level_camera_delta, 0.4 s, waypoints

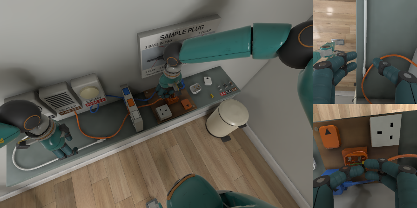R 80 570 361, 2 100 0, -93 2 -37, 0, tips 0 -11 129, 12 7 131, -12 7 130. L -273 543 130, 0 100 -1, -40 1 91, 30, tips 0 24 146, 12 -23 147, -12 -23 147. Base. Camera 633, 4 88 48, 100 -5 0

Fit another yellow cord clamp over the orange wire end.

R517490499500500500499t500502498i500497498m500499499 L500500500500500500499t500500500i500500500m500500500
